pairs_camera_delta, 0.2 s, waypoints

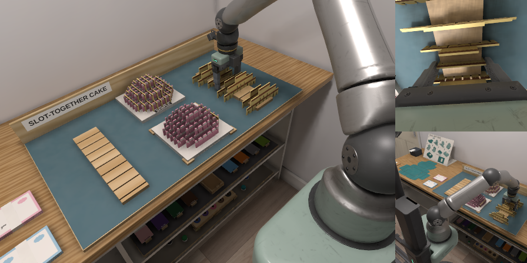R 110 -189 1009, 7 72 69, 76 -49 43, 91. Base. Camera 600, -8 -72 -69

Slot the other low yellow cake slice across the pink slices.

position x=+0 y=+0 z=+0 rotation rx=+0.1 ry=+0.0 rz=+0.1 grip=-13
